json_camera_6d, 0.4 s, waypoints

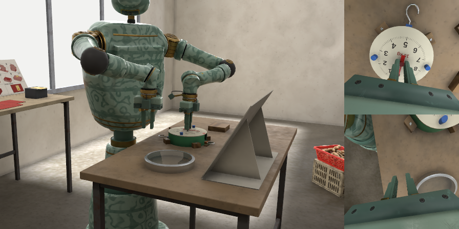R -100 46 1479, -3 98 20, 98 7 -17, 23. L 71 55 1632, -5 98 21, 44 -17 88, 13. Base. Camera 458, 2 -98 -21
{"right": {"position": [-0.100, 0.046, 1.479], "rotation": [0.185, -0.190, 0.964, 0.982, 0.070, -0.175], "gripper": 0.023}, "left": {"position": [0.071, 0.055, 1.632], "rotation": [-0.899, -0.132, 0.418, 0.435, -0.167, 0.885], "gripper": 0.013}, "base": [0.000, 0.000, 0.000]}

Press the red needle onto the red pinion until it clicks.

{"right": {"position": [-0.100, 0.045, 1.479], "rotation": [0.185, -0.190, 0.964, 0.982, 0.070, -0.175], "gripper": 0.023}, "left": {"position": [0.071, 0.064, 1.634], "rotation": [-0.899, -0.131, 0.417, 0.435, -0.166, 0.885], "gripper": 0.000}, "base": [0.000, 0.000, 0.000]}
